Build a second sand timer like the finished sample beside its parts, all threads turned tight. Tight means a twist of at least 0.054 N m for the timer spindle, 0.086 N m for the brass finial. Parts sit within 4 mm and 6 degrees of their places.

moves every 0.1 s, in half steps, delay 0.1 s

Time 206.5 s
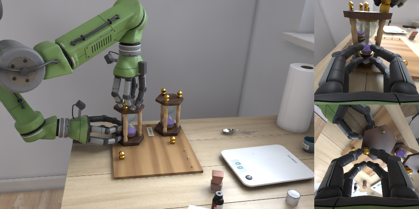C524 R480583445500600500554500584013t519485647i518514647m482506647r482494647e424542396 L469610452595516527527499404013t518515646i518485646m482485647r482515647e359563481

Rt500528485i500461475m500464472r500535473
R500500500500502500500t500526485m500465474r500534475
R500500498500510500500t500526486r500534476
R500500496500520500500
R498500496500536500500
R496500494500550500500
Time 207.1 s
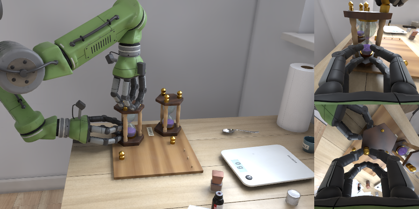C524 R480583444500600500563500578010t518487646i518513646m482504645r482495645e424542396 L469610452595516527527499404013t518515646i518485646m482485647r482515647e359563481

R496500494500554500500
R496500494500552502500 Lr500501500
R496500496500542502500
R498500498500530500500
R500500498500516500500
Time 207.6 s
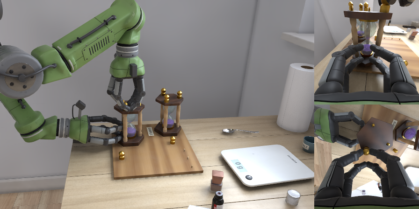C524 R478583443500600500590500544010t518487646i518513646m482504645r482495645e423545395 L469610452595516526527499404013t518515646i518485646m482485647r482515646e359563481

R500500498500506500500
hold
R502500500
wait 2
Rt501514494i500479490m500481489r500519490
Rt500499500i500499500m500499500r500501500
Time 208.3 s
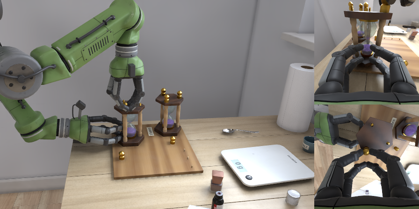C524 R478583443500600500592500540010t517486646i518513646m482504645r482495645e423545395 L469610452595516526527499404013t518515646i518485646m482485647r482515646e359563481

Ri500501500m500501500r500499500
Rt500499500i500502500m500501500r500499500
Rt500499499i500502499m500501499r500499499
Rt500498499i500502499m500502499r500498499
Rt501494500i500505500m500510500r500490500
Rm500512501r500490501
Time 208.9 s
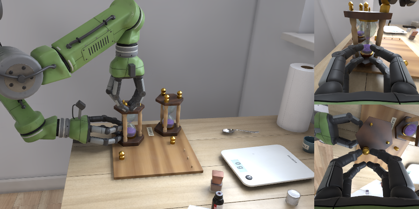C524 R478583443500600500592500540017t517483646i518515646m482507646r482492646e423545395 L469610452595516527527499404013t518515646i518485646m482485647r482515646e359563481

Rt501498501i500503501r500491501
Rt500501501 Lm500498500
Rt500503500
Rt500502500
Lr500502501
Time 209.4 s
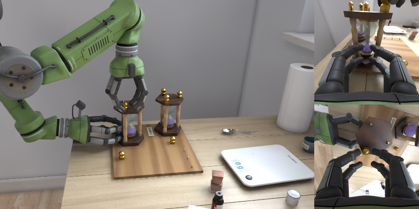C524 R478583443500600500592500540024t518480647i518520647m482519647r482481646e423545395 L469610452595516527527499404013t518515646i518485646m482485646r482515646e359563481

Lm500498501
hold
hold
R502488496500494500500e498484496 Le500502500
R504476490500484500500t500498500i500502500m500503500r500498500e498472494 Le498504500
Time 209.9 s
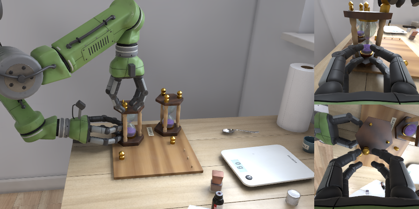C524 R478583443500600500592500540023t518481647i518520647m482519647r482481646e423545395 L469610452595516527527499404013t518515646i518485646m482485646r482515647e359563481

R505464476500462500500e494458486 Le498504500
R507460464500438500500m500502500r500498500e489448478 Lr500501501e498502502
R506474452500418500500e485458470 Le498500502
R506502448500406500500
R504540454498414500500
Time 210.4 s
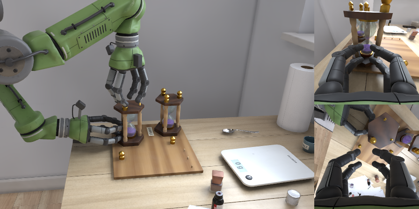C524 R479575435500600500566499575027t518479647i518521647m482521647r482479647e421535390 L469610452595517527527499404013t518515646i518485646m482485646r482515647e359564481

R503570464498430500500
R501594478500456500500 Lm500498501
R502606490500480500500
R502600498
R502584500
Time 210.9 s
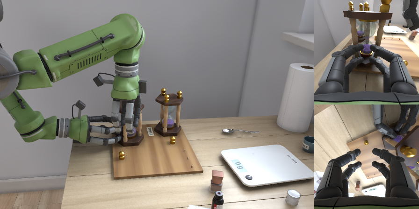C524 R479595427500600500518500598027t518479647i518521647m482521647r482479647e417543384 L469610452595517527527499404013t518515646i518485646m482485646r482515647e359564481

R502556502
R500530502 Lr500502500
R500512502 Lm500498502
hold
hold
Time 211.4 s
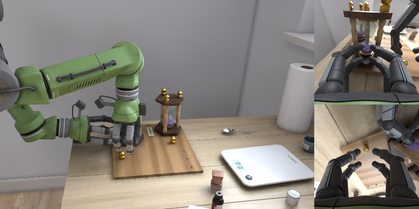C524 R479608427500600500518500598027t518479647i518521647m482521647r482479647e416548384 L469610452595517527527499404013t518515646i518485646m482485646r482515647e359564481

Lr500501500
hold
Lm500497501
hold
Lr500500501
Lr500500501
Lr500499500
Lm500496501
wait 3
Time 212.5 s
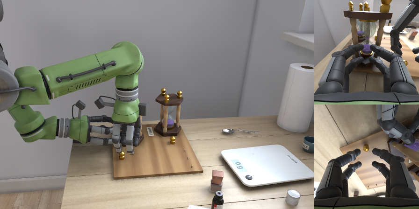C524 R479608427500600500518500598027t518479647i518521647m482521647r482479647e416548384 L469610452595516527527499404013t518515646i518485646m482485647r482515647e359564481

Lm500497501
hold
hold
R502506500
R502514500
R500520500
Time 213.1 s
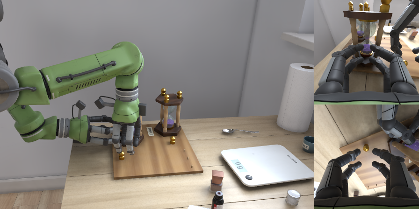C524 R480608427500600500518500598027t518479647i518521647m482521647r482479647e416548384 L469610452595516527527499404013t518515646i518485646m482485647r482515647e359564481

R500526500t500502500i500497500m500498500r500502500
R500524500t500505500i500494500m500495500r500505500
R502516500t500505500m500495500
Rt500505500i500494500m500495500r500505500
R502502500t500505500i500494500m500495500r500505500 Lr500501499
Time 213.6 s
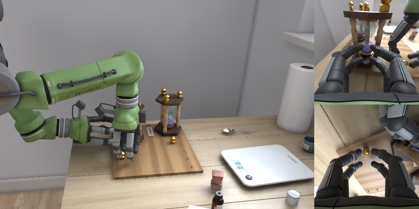C524 R479614427500600500518500598018t518483647i518517647m482518647r482482647e416550384 L469610452595516527527499404013t518515646i518485646m482485647r482515647e359564481

Rt500505500i500494500m500495500r500505500
Rt500500499i500499499m500495500r500505500
Rt500499499m500495500r500505500 Lr500501500
Rm500495500r500505500 Lm500497501
Rm500494500r500505500 Lr500500501
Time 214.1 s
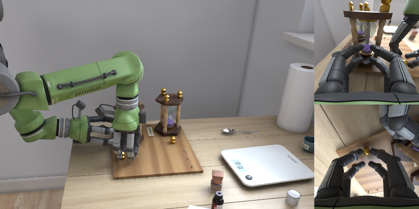C524 R480614427500600500518500598015t518484647i518515647m482511647r482489647e416550384 L469610452595516527527499404013t518515646i518485646m482485647r482515646e359564481

Rm500494500r500505500
Rt500503499i500496498m500496498r500503498
Rt500507498i500490497m500492496r500508496
Rt500506498i500492497m500494496r500506496 Lr500501501
Ri500492498m500494497r500507497 Lm500498501
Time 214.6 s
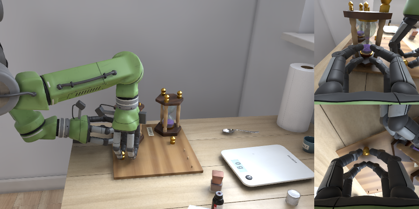C524 R480614427500600500518500598013t518485646i518514646m482506646r482493646e416550384 L469610452595516527527499404013t518515646i518485646m482485647r482515646e359564481

Rm500494497
Rt500506498i500492497m500493497
Ri500491497r500507497
hold
Rr500508497
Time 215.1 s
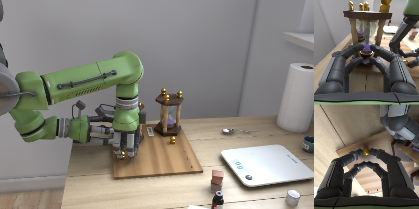C524 R480614427500600500518500598013t518485646i518514646m482506646r482494646e416550384 L469610452595516527527499404013t518515646i518485646m482485647r482515647e359564481

Ri500490496m500492496
Rt500507497r500508496
Rm500491496r500509496
Ri500490496
Ri500489496
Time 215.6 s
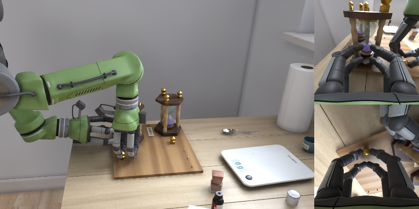C524 R480614427500600500518500598012t518485646i518513646m482506646r482494646e416550384 L469610452595516527527499404013t518515646i518485646m482485647r482515647e359564481

Lr500502500
Rt500508497m500490495r500510495
hold
R500498500i500488495 Lm500498501
R500486500m500489495r500511495
R502468502500496500500t500509497i500487495 Lm500498501r500501501
R504440506500486500500
R504414514500472502500
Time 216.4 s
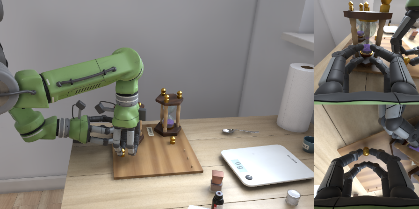C524 R480611427501600500517500599012t518485646i518513646m482505646r482494645e416549384 L469610452595516527527499404013t518515646i518485646m482485647r482515646e359564481

R507396526500448502500t500510496i500486494m500487494r500512494
R511388536498428500500t500511495i500484493m500486493r500514493
R511390542498416500500
R510398546500410502500
R506424546500404502500e523430529 Le498500500
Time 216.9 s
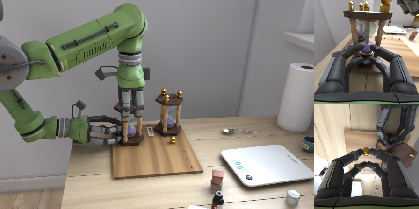C524 R481584434501600500466500594011t518486646i518513646m482505646r482494645e421536389 L469610452595516527527499404013t518515646i518485646m482485647r482515647e359564481

R506452546500398500500
R504478546500394500500
R501492544500390500500
R499500540500388500500
R499502538500388500500
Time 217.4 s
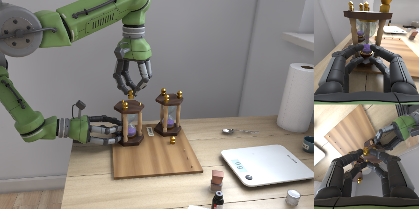C524 R482572447500600500403500526011t518486646i518513646m482505646r482494645e425523397 L469610452595516527527499404013t518515646i518485646m482485647r482515647e359564481

R499502534500388500500
R501502530502390500500
R503504526502392500500
R503510522502400500500e506504514 Lr500501500e498500498
R505524516502424500500e504516510
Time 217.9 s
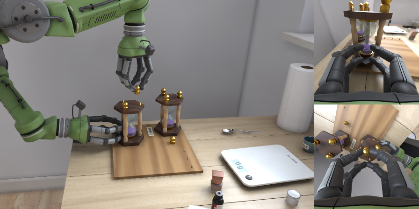C524 R482572456500600500428500431011t518486646i518513646m482505646r482494645e427517402 L469610452595516527527499404013t518515646i518485646m482485647r482515647e359564481

R504536510500450500500e502518506 Lr500500499
R502534504500474500500
R502524500
R502512498
hold
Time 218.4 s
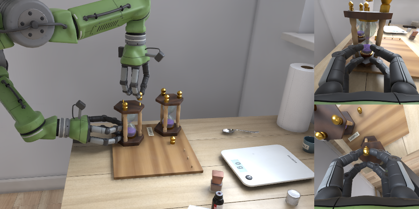C524 R482579458499600500463500407011t518486646i518513646m482505646r482494645e429521404 L469610453595517527527499404013t518515646i518485646m482485646r482515646e359564481

Lr500500501
R500500500
hold
hold
hold
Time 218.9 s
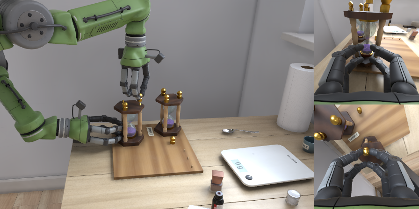C524 R482580458500600500462500407011t518486646i518513646m482505646r482494645e428521404 L469610452595516527527499404013t518515646i518485646m482485647r482515647e359564481

hold
R502502500
R502504500
R502506500
R502508500
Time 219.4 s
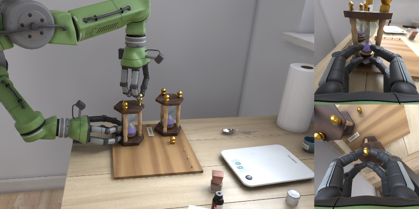C524 R482580458500600500462500407011t518486646i518513646m482505646r482494645e428521404 L469610452595516527527499404013t518515646i518485646m482485647r482515647e359564481

R502508500
R502510500
R502510500 Lm500497501
hold
R500502500
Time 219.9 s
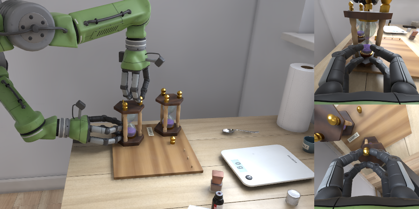C524 R483583458500600500462500407011t518486646i518513646m482505646r482494645e429522404 L469610452595516527527499404013t518515646i518485646m482485647r482515647e359564481

hold
hold
R502502502500520500500
R504502506500546500500
R508500510500574500500
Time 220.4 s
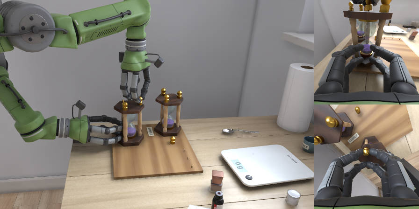C524 R483583459500600500448500415011t518486646i518513646m482505646r482494645e429523404 L469610452595516527527499404013t518515646i518485646m482485647r482515647e359564481

R512500510500596500500 Lm500498501
R514502510500606500500
R516502507500608500500
R518500503500610500500
R518500499500610500500e510504504
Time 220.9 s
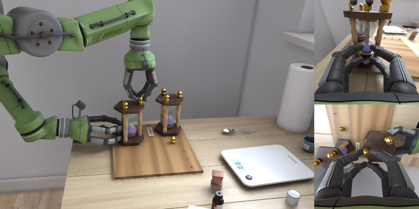C524 R486583461500600500400500494011t518486646i518513646m482505646r482494645e432527407 L469610452595516527527499404013t518515646i518485646m482485647r482515647e359564481

R518502495500608500500
R516502493500608500500
R516500489500610500500
R514500488500610500500
R510500486500610500500
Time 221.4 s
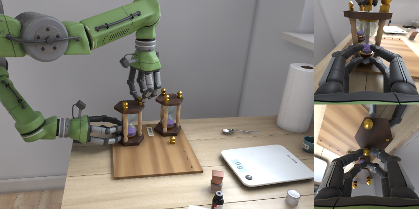C524 R490583460500600500434500575011t518486646i518514646m482505646r482494645e434529407 L469610452595516527527499404013t518515646i518485646m482485647r482515647e359564481

R507500484500608500500
R503502484500608500500
R501502484500610500500 Lr500501499
R497500484498610500500
R493500484498608500500
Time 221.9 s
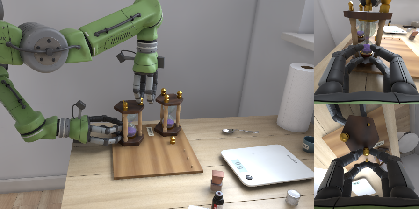C524 R491583455500600500539500592011t518486646i518513646m482505646r482494645e434535405 L469610452595516527527499404013t518515646i518485646m482485647r482515646e359564481

R492502486500608500500e490514490
R490502488500604500500
R490500492500586500500 Lr500500501
R492502496500562500500t500508497i500487495m500489495r500511495
R496502498500536500500t500503499i500496498m500496498r500504498
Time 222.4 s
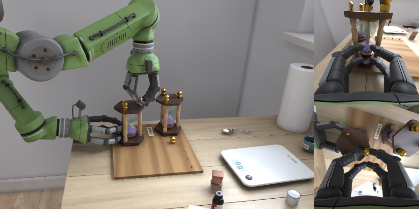C524 R488583453500600500595500532011t518486646i518513646m482505646r482494645e432539403 L469610452595516527527499404013t518515646i518485646m482485647r482515646e359564481

R498500500500516500500t500499500i500501500m500501500r500499500
Rt500499500i500501500m500501500r500499500
Rt500498500i500502500m500502500r500498500
Rt500498500i500502500m500502500r500498500
Rt500495500i500505500m500506500r500493500
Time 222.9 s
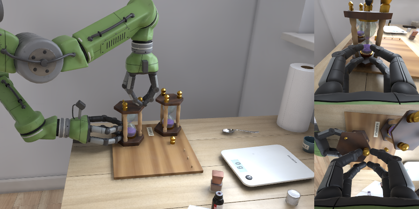C524 R488583453500600500597500525016t518483646i518516646m482508646r482492646e432539403 L469610452595516527527499404013t518515646i518485646m482485647r482515646e359564481

Ri500504500m500511500r500490500 Lm500498500
Rt500498500i500502500
Rt500501500r500494501 Lr500500501
Rm500503501
R504502500500484500500 Lr500501501
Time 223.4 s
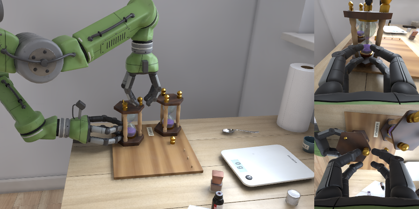C524 R488583453500600500597500526023t518480646i518519646m482518646r482482646e432539403 L469610452595516527527499404013t518515646i518485646m482485646r482515647e359564481

R506502502500462500500r500499500 Lm500499501
R510500504500434500500
R512498508500408500500
R512500510500396500500
R510500514500392500500 Lm500499501
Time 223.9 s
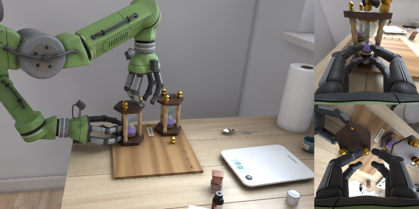C524 R490583454500600500560500580023t518481646i518519646m482519647r482481646e434536404 L469610452595517527527499404013t518515646i518485646m482485646r482515647e359564481

R506500514500390500500
R505498516500390500500
R501500516500390500500 Lr500501500
R497500516500390500500e500476508 Le500500500
R494500514500390500500
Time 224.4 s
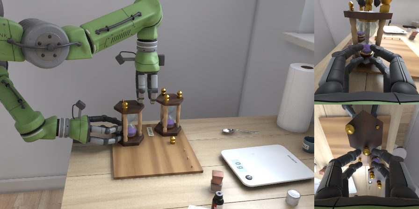C524 R491583458500600500473500596023t518481646i518519646m482519647r482481646e435532406 L469610452595516527527499404013t518515646i518485646m482485647r482515647e359564481

R492500512500390500500
R488500510500390500500 Lr500501500
R486500508500390500500
R486500504500390500500
R484500501500390500500
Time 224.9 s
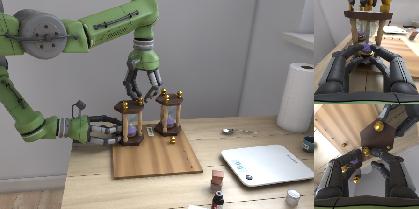C524 R488583461500600500404500527023t518481646i518519646m482519647r482481646e433527408 L469610453595516527527499404013t518515646i518485646m482485647r482515647e359564481

R484500497500392500500
R484500495500392500500e488484492 Le500500500
R486500492500390500500
R488500488500390500500m500498499r500501500
R492500488500408502500t500504500i500495500m500494499r500505500 Lm500498501
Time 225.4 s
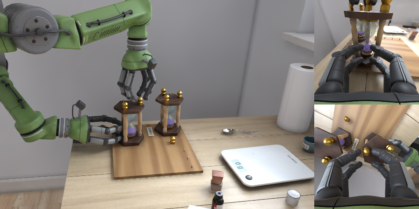C524 R484583460500600500427500432023t518481646i518519646m482519647r482481646e430524406 L469610453595516527527499404013t518515646i518485646m482485647r482516647e359564481

R496500490500432500500m500495500 Lr500500499
R498500494500460500500t500504500m500496500r500505500
R500500498500484500500t500504500i500495500m500496500r500505500
Rt500499500i500499500m500495500r500505500
Ri500500499r500505500 Lm500497501r500499501
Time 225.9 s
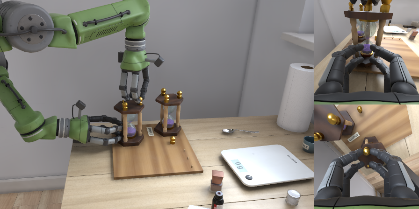C524 R482583458500600500463500407014t518485647i518515647m482513646r482487647e428523404 L469610453595516527527499404013t518515646i518485646m482485647r482516646e359564481

Ri500500499m500495500r500505500
Rm500495500r500505500
Rm500495500r500505500
Rt500502499i500496499m500497498r500503498
Rt500507497i500490496m500491495r500509495
